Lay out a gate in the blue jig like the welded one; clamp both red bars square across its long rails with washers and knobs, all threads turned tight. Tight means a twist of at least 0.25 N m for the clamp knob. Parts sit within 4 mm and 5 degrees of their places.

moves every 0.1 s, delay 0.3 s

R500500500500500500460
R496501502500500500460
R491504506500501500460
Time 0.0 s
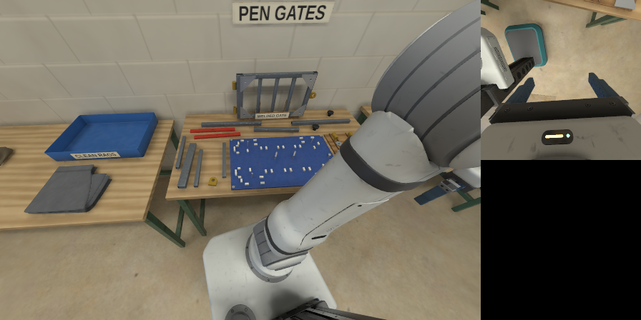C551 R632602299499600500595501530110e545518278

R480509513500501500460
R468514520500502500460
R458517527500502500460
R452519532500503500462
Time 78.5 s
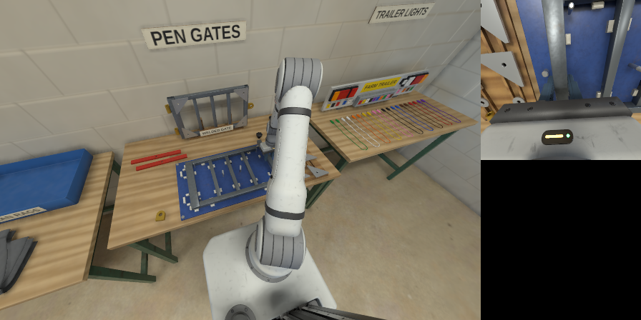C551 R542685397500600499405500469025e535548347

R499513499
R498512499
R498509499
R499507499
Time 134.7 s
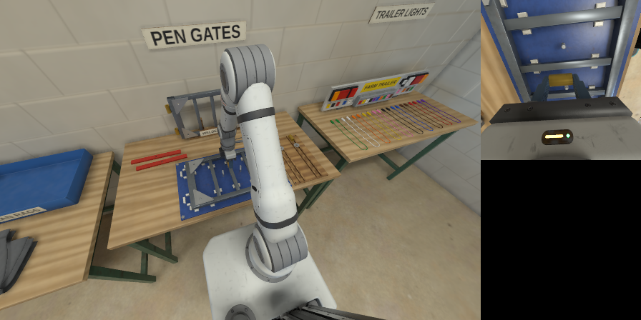C551 R481675377500600500530500405045e501537331

R447499458
R447500458
R448501458
R449504459
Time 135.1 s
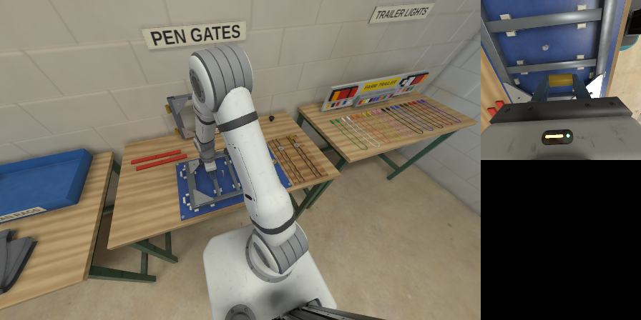C551 R460674360501600500530500405045e489536322

R456512465
R465519474
R479520485
R491515494
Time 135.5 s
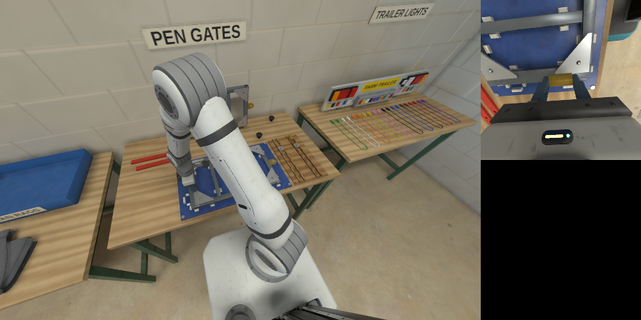C551 R442676345501600500530500405045e480537315

R498507499
hold
R500500501
hold
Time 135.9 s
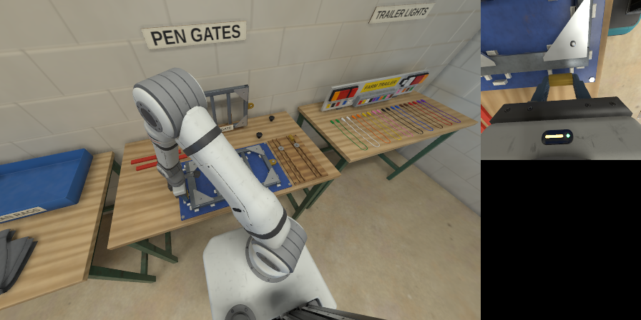C551 R434683339501600500530499405045e471542313

hold
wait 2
R499504500
R499509500
R499514500
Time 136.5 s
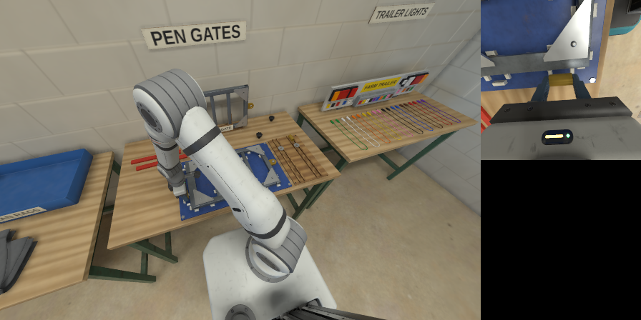C551 R434683340500600500530499405045e470542314

R500516500
R501514500
R500510500
R500507500
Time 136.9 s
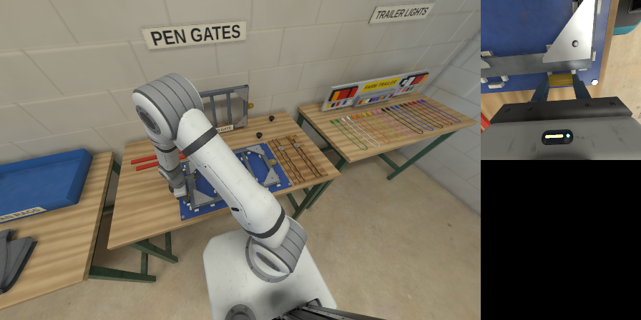C551 R434688340500600499530499405045e467546316

R500506499
R500506500
R500504500
R500501500
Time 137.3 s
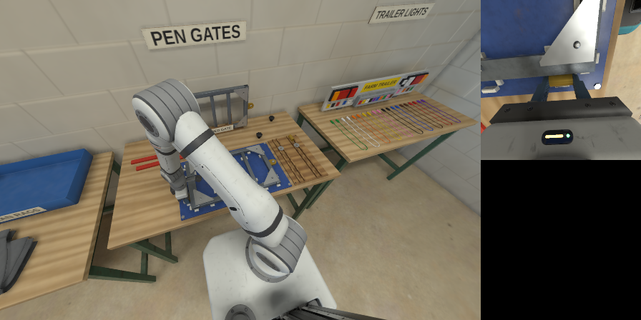C551 R434692340500600500530500405045e465548317

hold
hold
R500500500500500500510
R500500500500500500509
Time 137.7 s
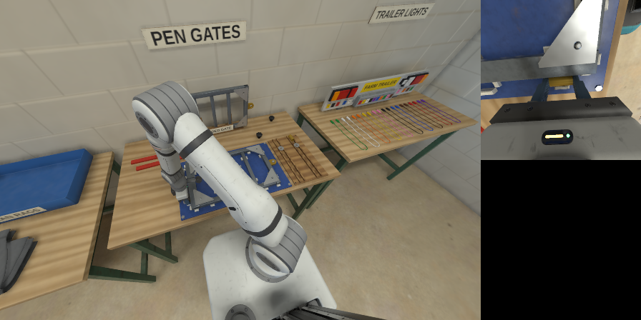C551 R434693340500600500530499405045e465549318

hold
hold
R500496500
R501490500
R501480500
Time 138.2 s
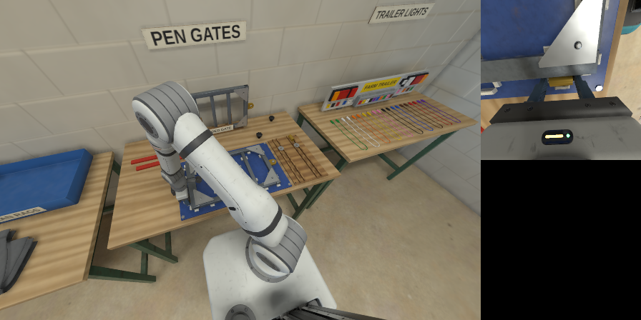C551 R434693340500600500530499405054e465549318

R501468500
R500461499
R500461499
R500469500
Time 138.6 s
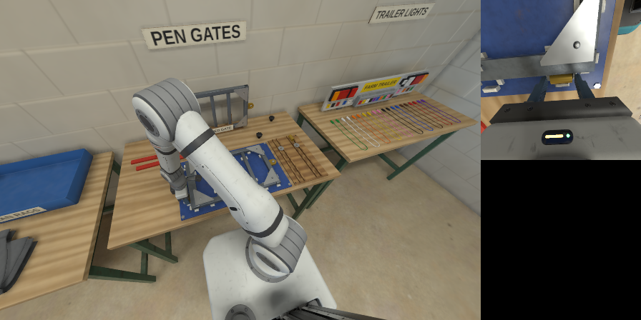C551 R434688340500600500530499405054e469544315

R500480501
R500490500
hold
hold
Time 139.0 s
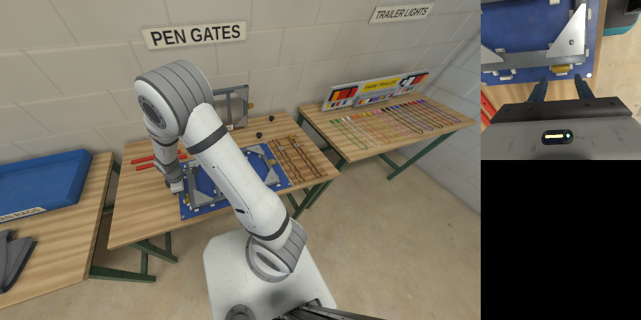C551 R434673340500600500530500405054e476536310

hold
B500500501
B503500510
B509500526
B516501547
